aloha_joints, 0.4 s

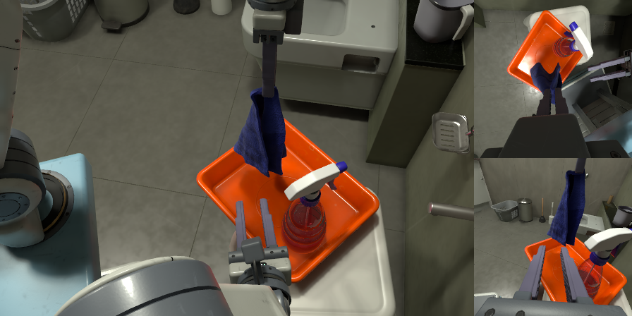R joints -12 38 135 109 66 7, 612 102 749, 16 92 -36, 99 -17 0, 26. L joints 13 19 92 9 75 -38, 680 238 869, -7 -17 -98, -39 -91 18, 7. Torso joints 482. Camera 551 -170 1353, 9 52 -85, 97 -25 -6
[0.220, 0.338, 1.602, 0.152, 1.311, -0.669, 0.08, -0.213, 0.655, 2.362, 1.907, 1.161, 0.125, 0.33, 0.482]

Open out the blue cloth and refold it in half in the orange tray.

[0.182, 0.312, 1.608, 0.148, 1.331, -0.860, 0.08, -0.213, 0.655, 2.362, 1.907, 1.160, 0.125, 0.33, 0.482]
